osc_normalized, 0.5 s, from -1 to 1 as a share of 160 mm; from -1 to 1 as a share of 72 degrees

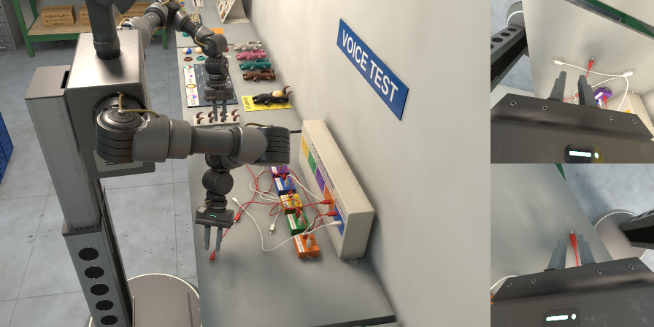R 271 -195 47, -18 -43 -89, -92 38 0, 24. L 390 390 152, -2 -34 -94, 100 4 -3, 24. Base. Camera 181 -1137 1086, 16 78 -60, 98 -20 0

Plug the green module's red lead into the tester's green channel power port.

[-0.007, -0.014, -0.170, -0.001, 0.000, -0.008, 0.57, 0.000, 0.000, 0.000, 0.000, 0.000, 0.000, 0.57, 0.000, 0.000, 0.000]
